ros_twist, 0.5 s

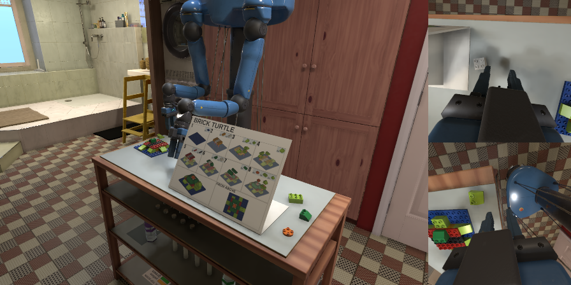R 300 -199 72, 1 0 -100, -100 -6 -1, 30. L 575 145 78, 44 9 -89, -9 -99 -15, 40. Base. Camera 1271 968 554, -71 -60 -36, -65 76 0

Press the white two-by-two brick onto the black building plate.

right_twist: {linear: {x: 0.000, y: 0.000, z: 0.000}, angular: {x: 0.00, y: 0.00, z: 0.00}}
right_gripper: {position: 0.030}
left_twist: {linear: {x: 0.038, y: 0.111, z: -0.026}, angular: {x: -0.25, y: -0.23, z: 0.50}}
left_gripper: {position: 0.040}
cmd_vel: {linear: {x: 0.000, y: 0.000}, angular: {z: 0.000}}
